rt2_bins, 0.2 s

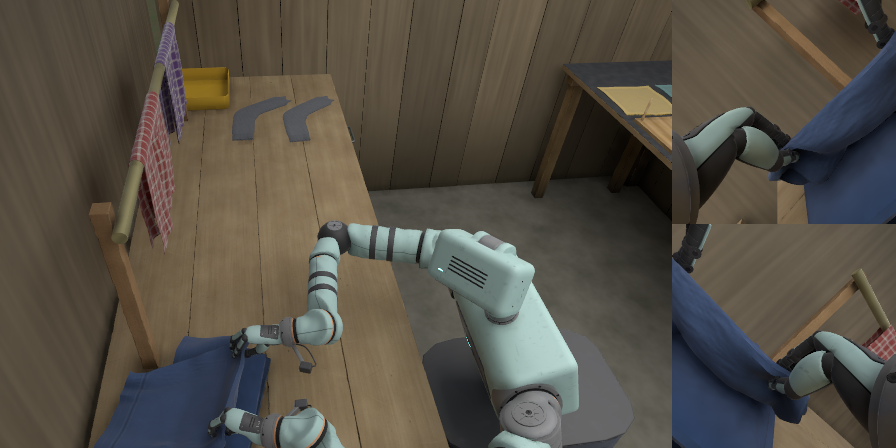R 679 -63 902, 64 -6 -77, 76 -7 64, 4, tips 12 26 105, 19 42 105, 3 44 106. L 714 113 901, 61 -19 -76, -73 21 -64, 1, tips 14 -30 105, 18 -45 106, 3 -43 107. Base. Camera 589 648 1893, -12 -74 -66, -99 13 4

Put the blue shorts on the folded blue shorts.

0 122 129 119 128 128 128 255 128 128 128 128 128 128 128 128 128 122 129 118 130 128 128 255 128 128 128 128 128 128 128 128 128 128 128 128
